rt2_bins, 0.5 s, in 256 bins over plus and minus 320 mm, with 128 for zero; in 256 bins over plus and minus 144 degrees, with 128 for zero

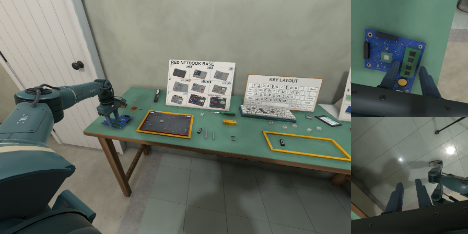R 322 -395 981, 1 1 -100, -100 1 -1, 25. L 464 630 849, 0 0 -100, -99 -14 0, 42. Base. Head 29 36. Camera 106 43 1317, 71 39 -59, 49 -87 0

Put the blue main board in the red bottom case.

0 128 128 128 128 128 128 196 128 128 126 128 128 128 159 128 128 128 128 128
